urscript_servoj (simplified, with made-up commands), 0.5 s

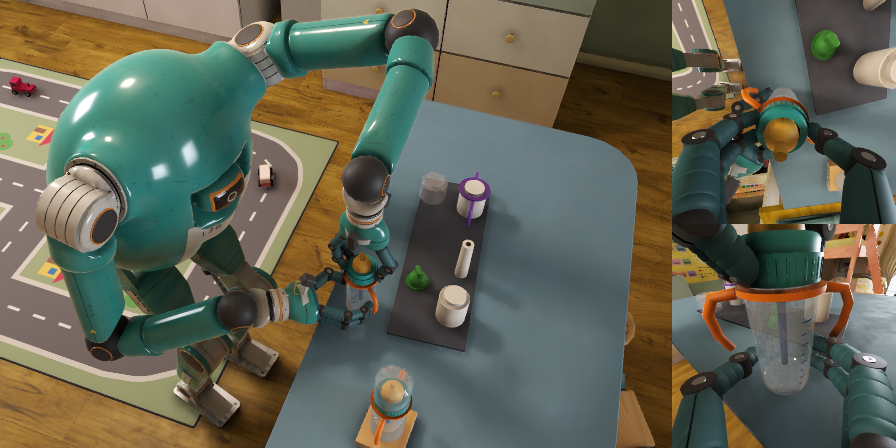R joints 21 12 -16 130 38 -49 66, 454 6 839, 63 74 -22, 76 -65 1, 51, tips 0 -34 145, 12 34 146, -12 34 147. L joints 135 45 -94 101 -70 77 80, 459 9 928, 1 2 -100, 100 -1 1, 48, tips 0 32 145, 12 -33 146, -12 -33 146. Torso joints 391. Base. Camera 784 -602 1893, -34 54 -77, 84 54 0
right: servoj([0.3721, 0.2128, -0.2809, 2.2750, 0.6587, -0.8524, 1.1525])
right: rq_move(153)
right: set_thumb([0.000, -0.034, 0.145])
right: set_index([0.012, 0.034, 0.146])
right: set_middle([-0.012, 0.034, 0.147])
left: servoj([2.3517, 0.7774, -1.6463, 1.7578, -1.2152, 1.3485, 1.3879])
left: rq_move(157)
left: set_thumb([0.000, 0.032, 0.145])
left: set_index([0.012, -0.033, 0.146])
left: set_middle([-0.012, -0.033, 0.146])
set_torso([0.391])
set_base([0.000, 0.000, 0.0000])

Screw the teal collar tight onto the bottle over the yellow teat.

right: servoj([0.3727, 0.2131, -0.2806, 2.2756, 0.6602, -0.8521, 1.1524])
right: rq_move(182)
right: set_thumb([0.000, -0.001, 0.133])
right: set_index([0.012, 0.006, 0.138])
right: set_middle([-0.012, 0.007, 0.140])
left: servoj([2.2801, 0.7847, -1.5486, 1.7714, -1.2784, 1.4140, 0.5436])
left: rq_move(187)
left: set_thumb([0.000, 0.000, 0.132])
left: set_index([0.012, -0.005, 0.138])
left: set_middle([-0.012, -0.006, 0.138])
